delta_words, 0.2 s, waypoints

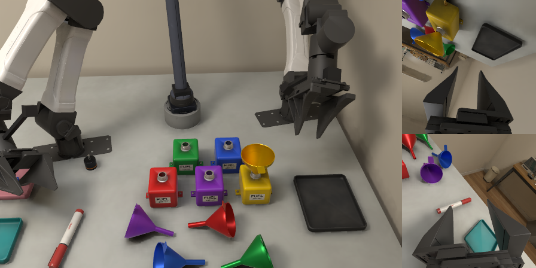R -314 542 498, 53 43 -73, -45 -58 -67, 75. L 222 521 631, -12 65 -75, 97 24 6, 46. Camera 1459, -1 64 77, 100 1 0

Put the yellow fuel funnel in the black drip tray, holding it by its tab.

L left 19 up 6 near 12 tipaway 8 cw 2 tipright 2 close 6
